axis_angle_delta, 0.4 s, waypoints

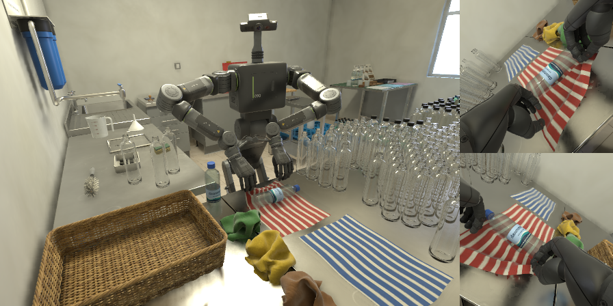R 395 -250 63, -1 14 -99, 99 17 1, 0, tips 17 51 119, 21 57 125, 4 56 124, -13 53 121, -28 55 110. L 360 -82 56, 3 -2 -100, -100 7 -3, 18, tips 15 -30 124, 21 -64 126, 4 -63 125, -12 -64 121, -28 -66 109. Base. Camera 1234 -654 604, -87 33 -38, 37 93 -4

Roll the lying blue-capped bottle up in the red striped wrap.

right position: 0.0 0.0 0.0; thumb: 0.2 1.2 -0.6; index: -0.1 -1.3 -0.5; middle: 0.0 -0.6 -0.2; ring: 0.0 0.0 0.0; little: 0.0 0.0 0.0
left position: -0.3 -0.4 -0.1; rotation: 0.42 -0.01 -0.91 3.3; gripper: 3.9; thumb: 0.0 1.0 0.0; index: 0.0 -1.0 0.0; middle: 0.0 -1.0 0.0; ring: 0.0 -1.1 0.0; little: 0.0 -1.0 0.0
base: 0.0 0.0 0.0
